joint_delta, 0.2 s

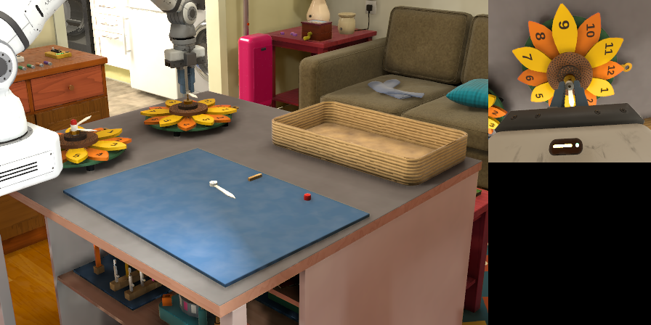R joints -8 53 75 -1 52 -65, 713 93 110, 1 -1 -100, 96 -28 1, 17. Torso joints 546. Base. Camera -577 -1378 625, 67 65 -36, 69 -73 -2

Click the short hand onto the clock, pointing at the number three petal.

R500505502500494500483
